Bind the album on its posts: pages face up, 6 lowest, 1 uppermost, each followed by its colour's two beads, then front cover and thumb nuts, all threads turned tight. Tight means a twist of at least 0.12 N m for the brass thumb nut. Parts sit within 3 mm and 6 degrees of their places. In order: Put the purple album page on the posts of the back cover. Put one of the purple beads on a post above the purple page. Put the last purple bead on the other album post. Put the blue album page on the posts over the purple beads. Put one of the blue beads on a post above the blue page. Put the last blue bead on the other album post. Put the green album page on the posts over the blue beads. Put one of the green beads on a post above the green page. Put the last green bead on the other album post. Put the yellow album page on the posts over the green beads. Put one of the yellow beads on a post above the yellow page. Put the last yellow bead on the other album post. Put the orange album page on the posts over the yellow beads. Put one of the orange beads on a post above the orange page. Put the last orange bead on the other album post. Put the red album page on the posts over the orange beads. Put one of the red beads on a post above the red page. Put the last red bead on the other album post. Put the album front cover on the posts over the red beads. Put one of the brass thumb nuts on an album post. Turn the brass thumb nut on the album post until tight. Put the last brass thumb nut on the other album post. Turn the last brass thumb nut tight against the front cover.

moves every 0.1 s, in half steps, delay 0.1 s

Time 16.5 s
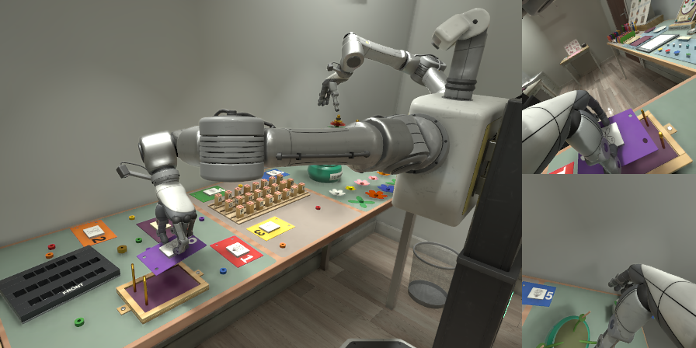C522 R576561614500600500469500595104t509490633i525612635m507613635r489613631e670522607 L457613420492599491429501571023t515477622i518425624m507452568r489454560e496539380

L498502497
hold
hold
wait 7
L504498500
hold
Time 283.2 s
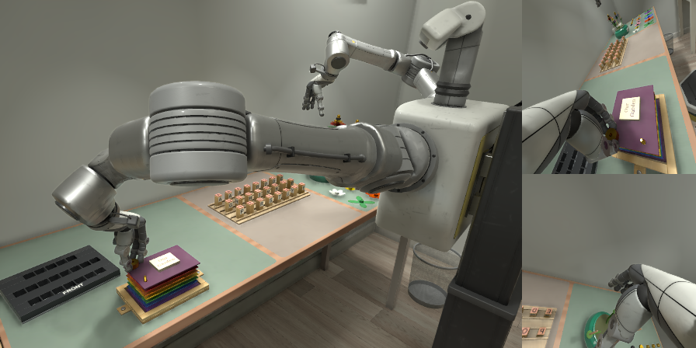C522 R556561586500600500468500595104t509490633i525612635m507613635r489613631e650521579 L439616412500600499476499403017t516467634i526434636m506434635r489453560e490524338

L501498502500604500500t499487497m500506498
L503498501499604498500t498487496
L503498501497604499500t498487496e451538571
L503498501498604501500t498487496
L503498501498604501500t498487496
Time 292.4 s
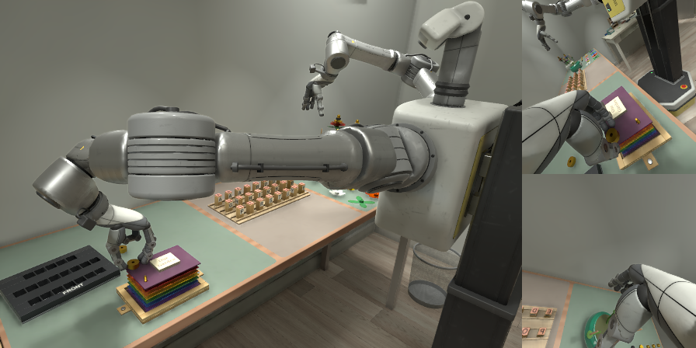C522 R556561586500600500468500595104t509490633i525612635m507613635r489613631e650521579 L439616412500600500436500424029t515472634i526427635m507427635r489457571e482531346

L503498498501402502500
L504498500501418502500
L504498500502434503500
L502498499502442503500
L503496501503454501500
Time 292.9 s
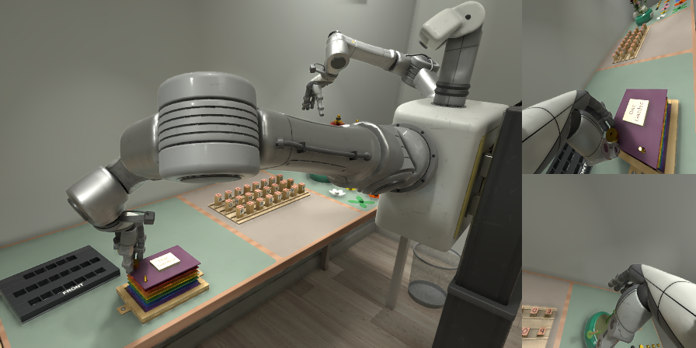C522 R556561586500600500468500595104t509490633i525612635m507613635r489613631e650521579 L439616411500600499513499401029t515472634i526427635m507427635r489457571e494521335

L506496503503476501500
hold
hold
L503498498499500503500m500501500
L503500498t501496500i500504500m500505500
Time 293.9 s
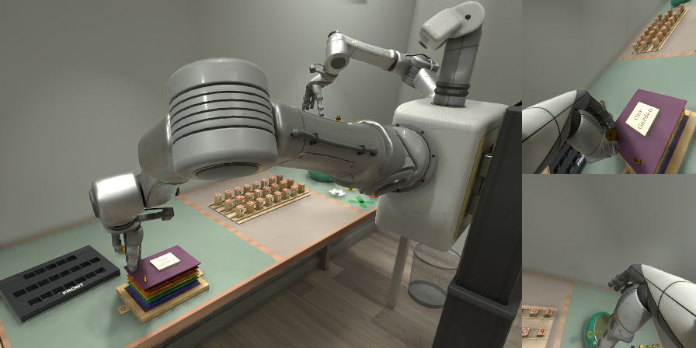C522 R556561586500600500468500595104t509490633i525612635m507613635r489613631e650521579 L439616412499600500534500406021t515469634i526432635m507431636r489457571e497519333

L503498498500504500500i500502500
L502498496500524500500t500495499m500504499
L501500497500544500500t501489498i499504499m500506499r500500497
L503498501500554500500t501485496i499507497m500508497
L503498501499564498500t501487496r500500497
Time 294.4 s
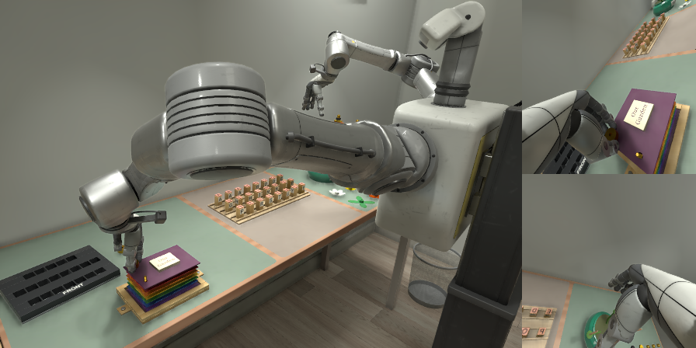C522 R556561586500600500468500595104t509490633i525612635m507613635r489613631e650521579 L439617411499600500518500402019t516467634i526433636m507432635r489457571e495520334

L503496501499582498500t501486496m500508497r500500497e452538537
L503496501500596500500t501487496r500500497
L501496502500602500500t501487497r500500497
L503498501499602498500t501487497r500499497e444548563
L503498501497600499500t501486496r500499497
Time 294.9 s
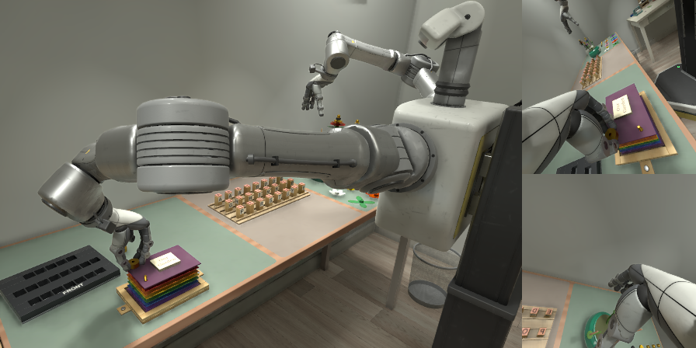C522 R556561586500600500468500595104t509490633i525612635m507613635r489613631e650521579 L439616412499600502443501418017t516467634i526434635m507433635r489457565e484529343

L503498501498602501500t501486496r500499497
L503498501498602501500t501486496e460532566
L503498501496600500500t501486496i499505499r500499498
L503498501497600502500t501485496
L503500501497602502500t501485496r500498499
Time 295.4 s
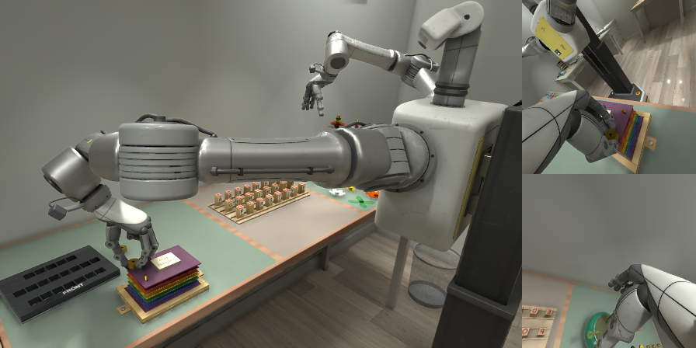C522 R556561586500600500468500595104t509490633i525612635m507613635r489613631e650521579 L439616412501600502400501499017t516467634i526435635m507433635r489455561e473538359

L503500501497602502500t501485496e485512534
L503498501497602502500t501485496
L505498501498602501500t501485496
L505498501498582501500t501485496
L504498500499542503500t501485496
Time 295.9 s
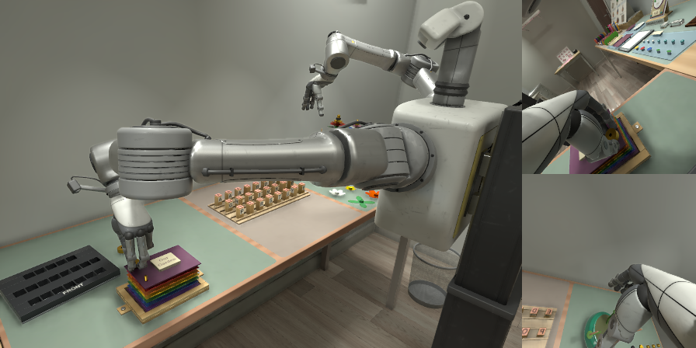C522 R556561586500600500468500595104t509490633i525612635m507613635r489613631e650521579 L439616412502600501442500581017t516467634i526435635m507433635r489453560e470541365

L504500500t501485496
Lt501485496
Lt501485496
Lt501492498i499503499m500504499
L504498500t500499500i500501500m500501500
Lt500501500i500499500m500499500
hold
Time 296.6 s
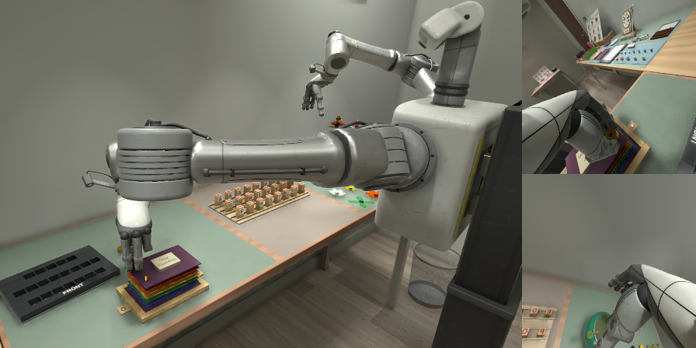C522 R556561586500600500468500595104t509490633i525612635m507613635r489613631e650521579 L439616412502600501458500591018t515468634i526435635m507433635r489453560e470541364

Lt500500499i500499500m500499500
Lt500500499i500499500m500499500
L502498499498480501500t499504500i500495500m500495500
L502498499498438501500i499493500r500502505e495502512
L500498500500406500500
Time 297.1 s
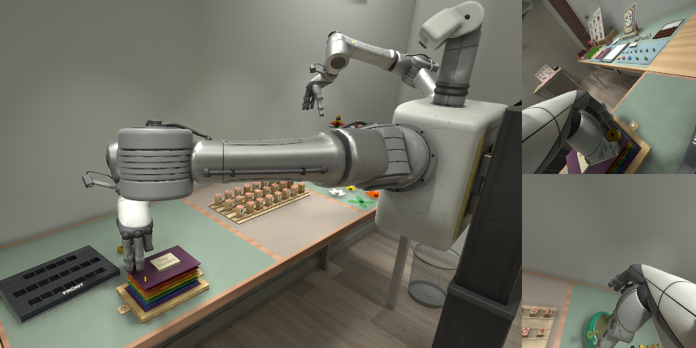C522 R556561586500600500468500595104t509490633i525612635m507613635r489613631e650521579 L439616412501600500453500588024t515471634i526432635m507430635r489453560e470541364

L500498500500396500500t500500499i499497500r500501506
L501498497500394500500t500499500r500501506e509494483
L502496496501394502500r500501505
L502496499501394502500r500501504
L502496499503394501500e524480454
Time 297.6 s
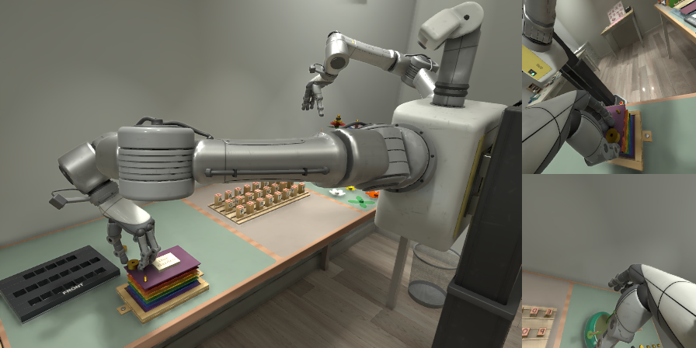C522 R556561586500600500468500595104t509490633i525612635m507613635r489613631e650521579 L439616412500600500401500513030t515473634i525426635m507427635r489456569e472539361

L502498499503394501500
L503498498503394501500
L502496496503394501500
L502496496503394501500
L503496498501396502500
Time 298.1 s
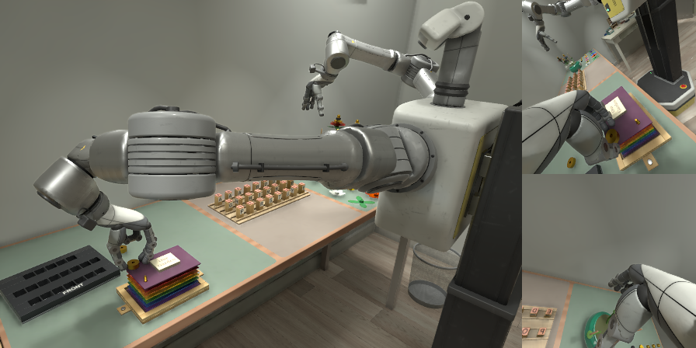C522 R556561586500600500468500595104t509490633i525612635m507613635r489613631e650521579 L439616412499600500436500424030t515472634i525426635m507427635r489456571e482531345

L503498498501396502500
L502498499501406502500
L504496500502432503500
L503496501502450503500
L502498499501454502500
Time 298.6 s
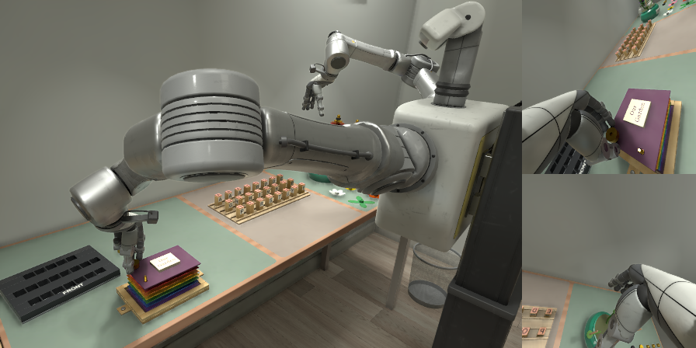C522 R556561586500600500468500595104t509490633i525612635m507613635r489613631e650521579 L439616411500600499512499401030t515472634i525426635m507427635r489456571e494520334

L503498501501456502500
L506496503504468502500
L506496503504486502500
L504498500
hold
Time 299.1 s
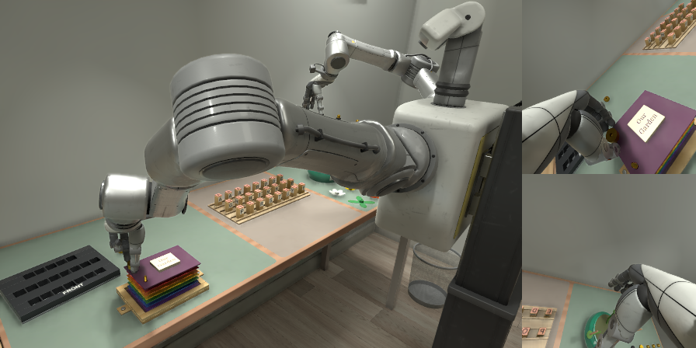C522 R556561586500600500468500595104t509490633i525612635m507613635r489613631e650521579 L439616411499600500548500412030t515472634i525426635m507427635r489456571e498518332

L503498501
L503498501t501496500i500503500m500503500
L503500501500500500500t501495500i500505500m500505500
Lt501495500m500505500
Lt501496500i500505500m500505500
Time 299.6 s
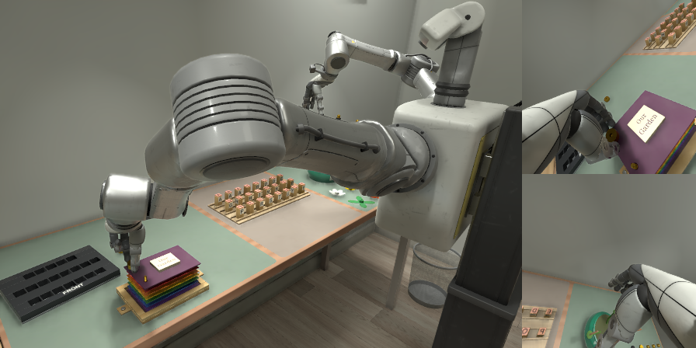C522 R556561586500600500468500595104t509490633i525612635m507613635r489613631e650521579 L439616412499600500547500412024t515469634i525428635m507429635r489456571e498518332

L503498501t500501500i500505500m499500500
Li500505500
Li500506500
Lt501495499i500502499m500503499
L503498498500510500500t501490498i499503498m501505498r500500497
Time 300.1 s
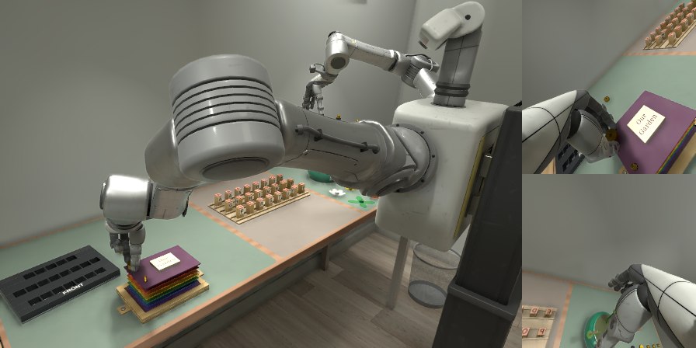C522 R556561586500600500468500595104t509490633i525612635m507613635r489613631e650521579 L439616412499600500547500412021t515470634i526434636m506431635r489456571e498518332

L502500496500528500500t501492498m501504499
L502500499500540500500t500493499i499504499m500504499r500500497
L503498501499544498500t500493498i499505498m499505498r500500497
L503498501499544498500t500490497i499506498m499506498r500500497
L503498501500542500500t501488497m500506498r500500497
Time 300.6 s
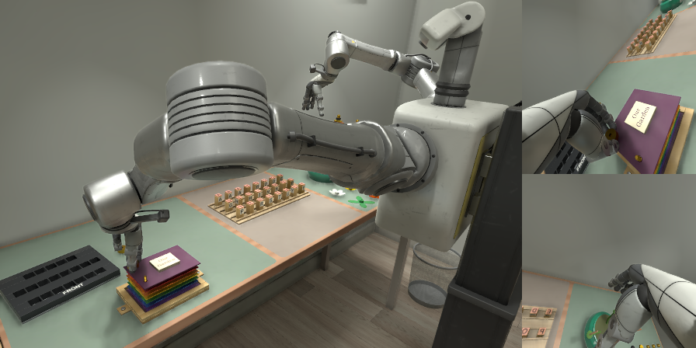C522 R556561586500600500468500595104t509490633i525612635m507613635r489613631e650521579 L439617412499600500527500404018t516467634i525434635m507432635r489456568e495520334

L503496501500536500500t501487496i499506498m500506498r500499497
L504498500500534500500t500490498i500505499m500505499r500499497
L503498501500534500500t500491498m500505498r500499497
L503496501500534500500t500490498r500499497e477512520
L503498501500532500500t500490497i499504499
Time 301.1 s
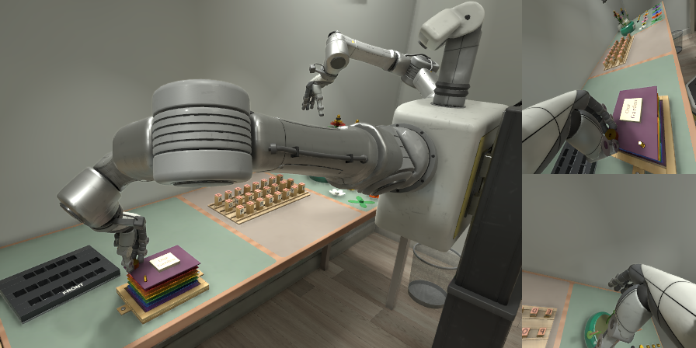C522 R556561586500600500468500595104t509490633i525612635m507613635r489613631e650521579 L439617412499600501488501401018t516467634i526435635m506433635r489455563e491524337

L503498501500546500500t500490497i499503499r500499499
L503498498497576499500t500490497r500499499
L503498501497598499500t500488497i499504499
L501498502500604500500t501487497m500506498
L503498501500606500500t501485496i499505498
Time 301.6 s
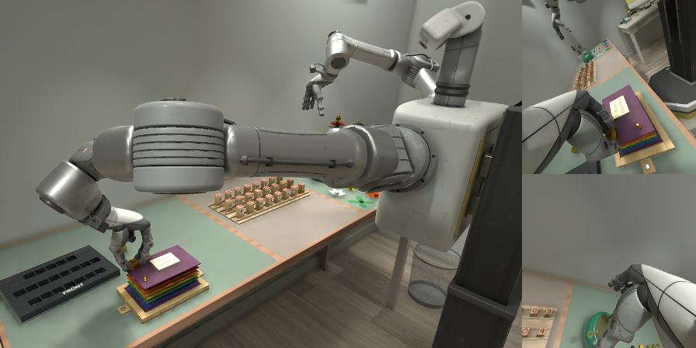C522 R556561586500600500468500595104t509490633i525612635m507613635r489613631e650521579 L439616412499600501434500424018t516468634i525435635m506433635r489454560e482530346

L505498501497604499500t501485496
L504498502497604502500t501485495e461528567
L504498502498606501500t501485496
L505498501498606501500t500485496
L505500501497606502500t500485496
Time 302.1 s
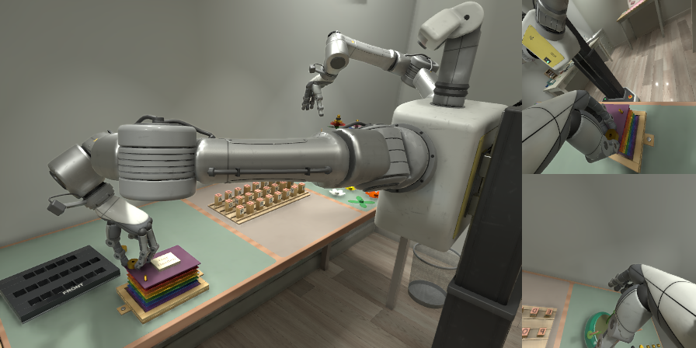C522 R556561586500600500468500595104t509490633i525612635m507613635r489613631e650521579 L439616411500600502401500514017t516468634i525436635m507433635r489454560e472539361

L504500502497606502500t500485496
L505500501498606501500t500485496e493504516
L505500501498584501500t500485496
L505500501498544501500t500485496
Lt500485496
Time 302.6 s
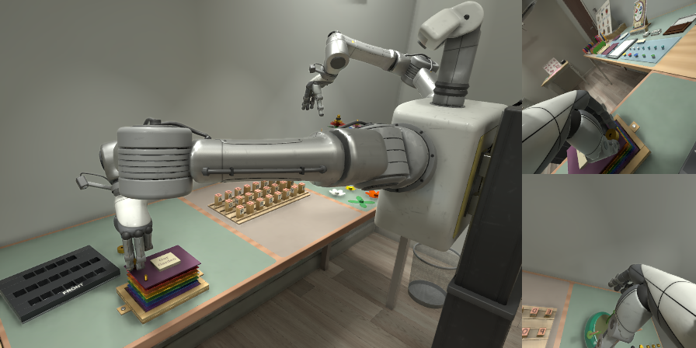C522 R556561586500600500468500595104t509490633i525612635m507613635r489613631e650521579 L439616412501600500453500588017t516468634i525435635m507433635r489454560e470540365

Lt500485496
Lt500486496m500507497
L507500500t500486496i499505499
Lt500491497i500503499m500505498
L505498501t500498500i500501500m500501500
Lt500501500i500499500m499500500
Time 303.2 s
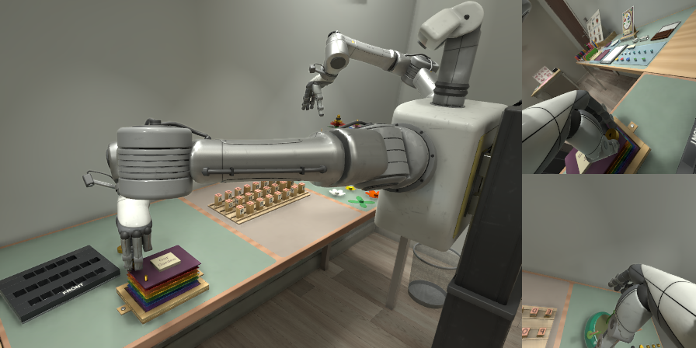C522 R556561586500600500468500595104t509490633i525612635m507613635r489613631e650521579 L439616412501600500458501591017t516467634i526435635m507433635r489454560e470540365

L504498500501500502500m500499500
L504500500i500499500m500499500
Lt500500499i500499500m500498500
L503498501500486500500t500503500i499497500m500496500
L502498499500446500500t499504500i499494500m500495500r500502504
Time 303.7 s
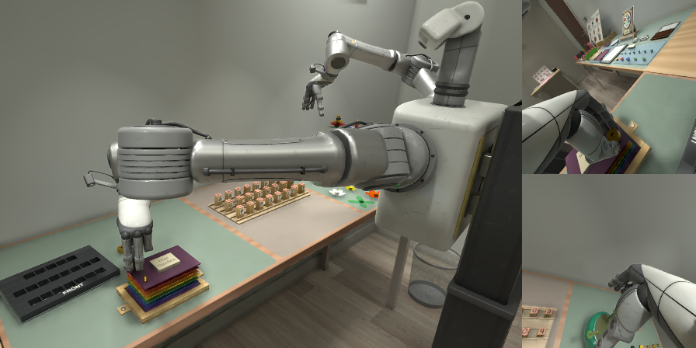C522 R556561586500600500468500595104t509490633i525612635m507613635r489613631e650521579 L439616412501600500458500591022t515470634i526432635m507431635r489454560e470540364

L502498499501410502500i499494499r500501506
L502498499500398500500t500501500i500496500r500501507
L502498499500394500500i500499500r500501506e504492491
L502498499500394500500r500501505
L503496498503394501500
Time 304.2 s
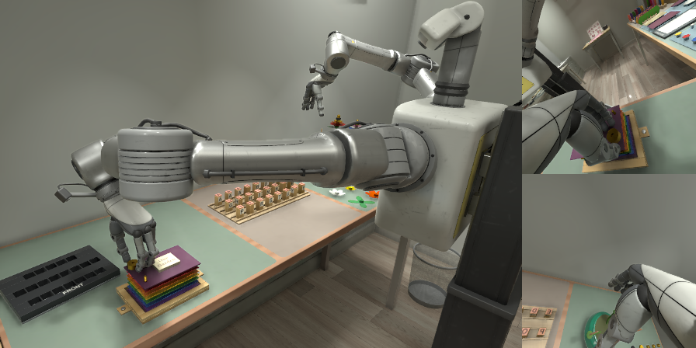C522 R556561586500600500468500595104t509490633i525612635m507613635r489613631e650521579 L439616412500600500407500536031t515473634i525426635m507426635r489456568e471540363

L503498498503394501500
L501496497500394500500r500500501
L501496497500394500500
L502496499503394501500
L502496499504394502500
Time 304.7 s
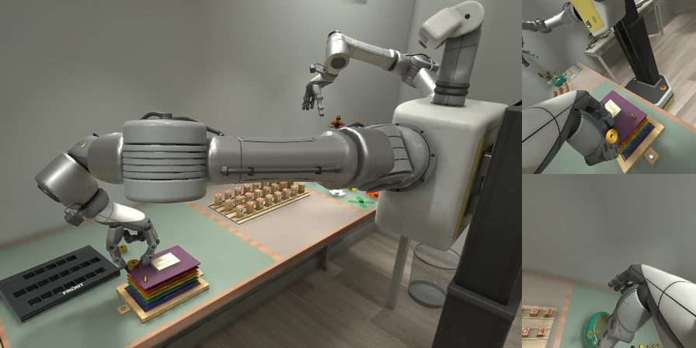C522 R556561586500600500468500595104t509490633i525612635m507613635r489613631e650521579 L439616412500600499419500441031t515473634i525426635m507426635r489456571e479534350

L503496498502394503500
L503498498501396502500
L503498498501404502500
L503498498502424503500
L503496501502446503500
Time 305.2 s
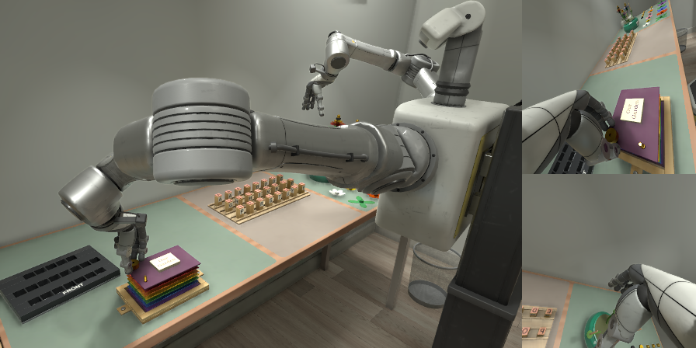C522 R556561586500600500468500595104t509490633i525612635m507613635r489613631e650521579 L439617411501600498504498400031t515473634i525426635m507426635r489456571e492522336

L503496501502454503500
L503496501502456503500
L505496501503464501500
L508498502503482501500
L505498501
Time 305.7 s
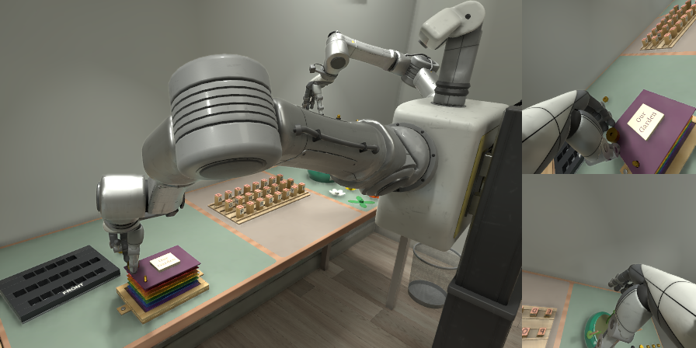C522 R556561586500600500468500595104t509490633i525612635m507613635r489613631e650521579 L439616411500600499547499412031t515473634i525426635m507426635r489456571e497518333

hold
hold
L502500499t500497500i500502500m500503500
Lt501495500i500504500m500505500
Lm500505500
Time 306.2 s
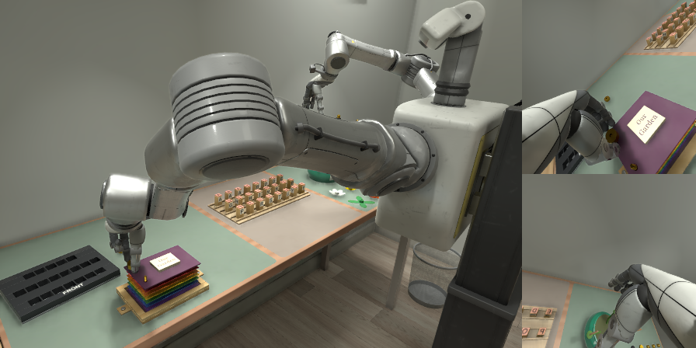C522 R556561586500600500468500595104t509490633i525612635m507613635r489613631e650521579 L439616412500600500549500413028t515471634i525427635m507428635r489456571e498518332

Lt501496500i500504500m500505500
Lt501496500i500504500m500505500
Lt500501500i500504500m500500499
Li500504500m500500499
L502500499500502500500i500505500
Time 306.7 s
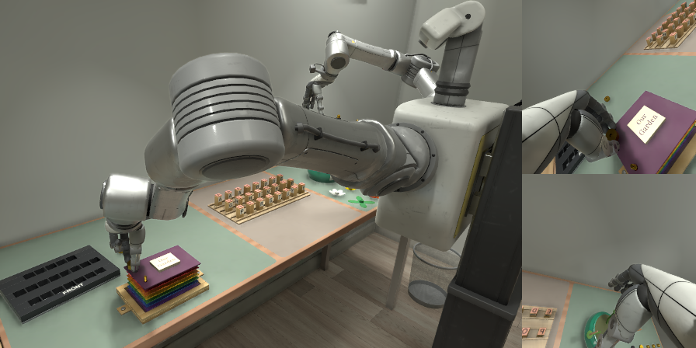C522 R556561586500600500468500595104t509490633i525612635m507613635r489613631e650521579 L439616412500600500549500413021t515469635i525433635m507431636r489456571e498518332

L501500497500518500500t500496499i500501499m500502499
L501500497498534501500t501491498i500502499m500504499r500500498
L504498500500542500500t501490498i499503499m500505499r500500497
L504496500500544500500t501490498i499505499m500505499r500500497
L503498501500550500500t501490497i499506498m499506498r500500497
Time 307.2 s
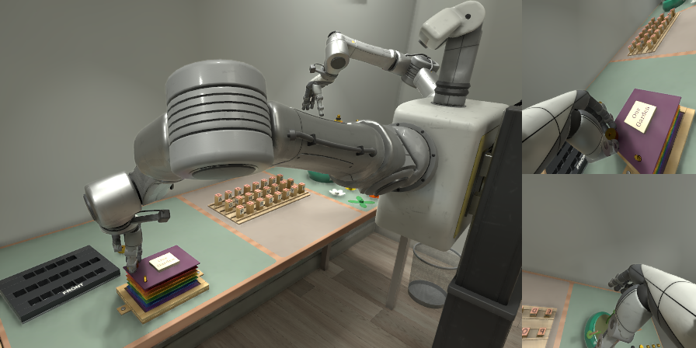C522 R556561586500600500468500595104t509490633i525612635m507613635r489613631e650521579 L439617411499600500525500403018t516467634i526433636m507431635r489456569e496519334

L503498501499568498500t500491498i499505498r500500497
L503496501499588498500t501489497i499505498r500500497e452540537
L501498502500600500500t501488496i499506498m500507497r500500497
L501496502500604500500t501486496r500499497
L503498501499606498500t501486496r500499497e442548567
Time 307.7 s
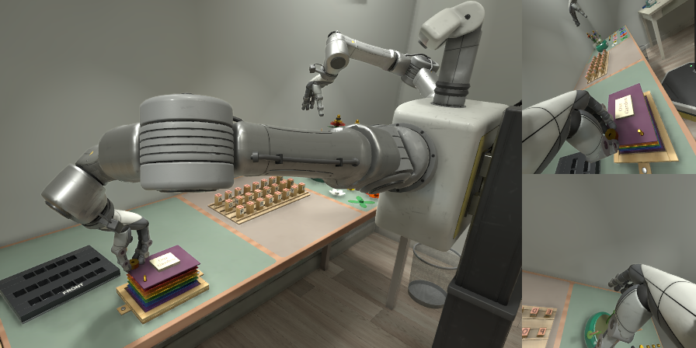C522 R556561586500600500468500595104t509490633i525612635m507613635r489613631e650521579 L439617412499600501452500412017t516467634i525435635m506433635r489456564e486527341

L503498501497606499500t500487496r500499497
L503498501497606499500t500486496r500499498
L504500500496606500500t500486496
L503498501497606502500t500486496r499499499e467528562
L503498501498608501500t500486496i499504499
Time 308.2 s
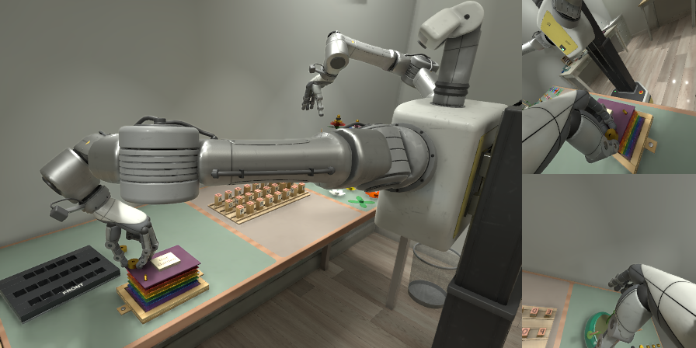C522 R556561586500600500468500595104t509490633i525612635m507613635r489613631e650521579 L439616412500600502400501493017t516467634i525435635m506433635r489454561e474538357

L504498500498608501500t500486496
L504500500497606502500t500486496e486510531
L505500501497606502500t500486496
L505500501497602502500t500486496
L505500501498566501500t500486496
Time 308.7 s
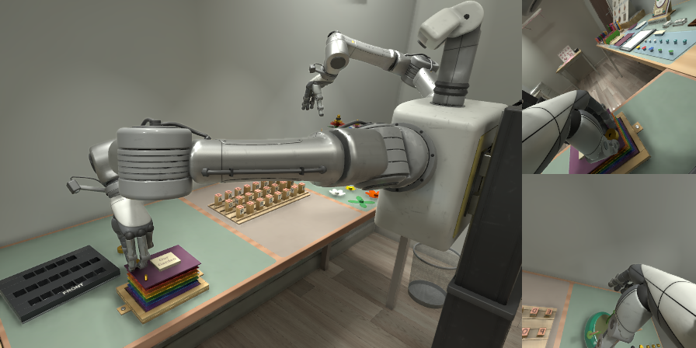C522 R556561586500600500468500595104t509490633i525612635m507613635r489613631e650521579 L439616412501600501441500581017t516467634i525435635m507433635r488454560e470540365

L505500501499524503500t500486496
Lt500486496
Lt500486496
Lt499486496
Lt500493498i500503499m500503499
L504498500t500501500i500501500m500501500
Li500499500m500499500
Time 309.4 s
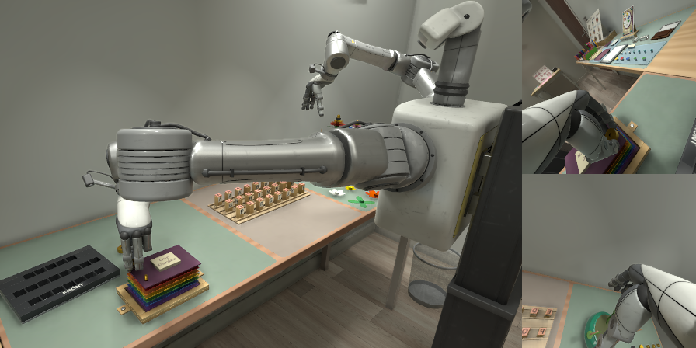C522 R556561586500600500468500595104t509490633i525612635m507613635r489613631e650521579 L439616412501600500458500591018t516467634i525434635m507433635r488454560e470541364

hold
Lt500500499i500499500m500499500
Lt500501500i500499500m500498500
L502498499500478500500t499503500i499496500m500496500
L502498499500436500500t499503500
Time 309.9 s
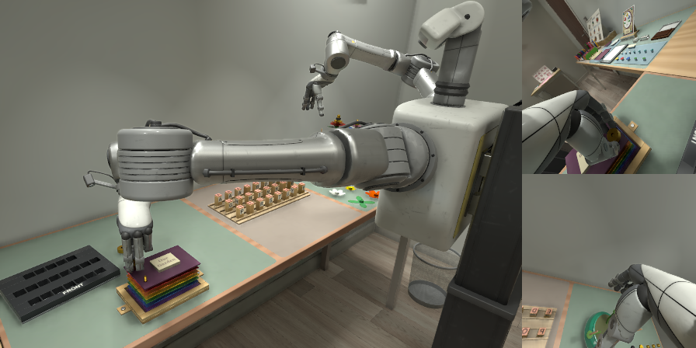C522 R556561586500600500468500595104t509490633i525612635m507613635r489613631e650521579 L439616412501600500458500591022t515470634i526432636m507431635r488454560e470541364

L502498499500408500500r500500501
L502498499500400500500t500500501i500497500m500499500r500502505e500496500
L502498499500398500500t500499500i501498500m500499500r501503507
L502496499500398500500m500499500r501503507
L501496497500398500500r501501506
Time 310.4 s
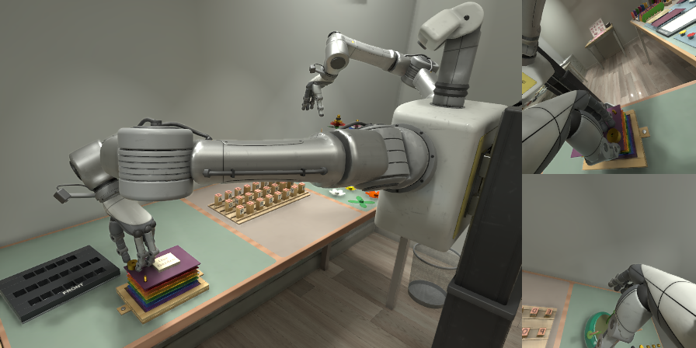C522 R556561586500600500468500595104t509490633i525612635m507613635r489613631e650521579 L439616412501600500406501533029t515472634i525427635m507427635r489456565e471540363

L501498497501398502500r500500504e523478456
L502498496501396502500
L503496498503396501500
L503496498503398501500
L501496497501398502500
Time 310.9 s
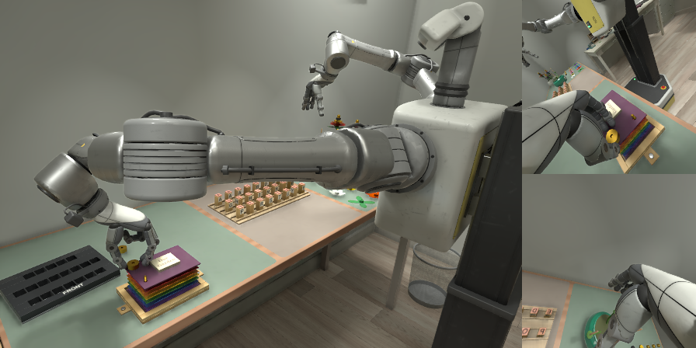C522 R556561586500600500468500595104t509490633i525612635m507613635r489613631e650521579 L439616412500600500419500441029t515472634i526427635m507427635r489457571e479534350

L502498499501398502500
L503498498501398502500
L503498498503420501500
L504496500504462502500
hold
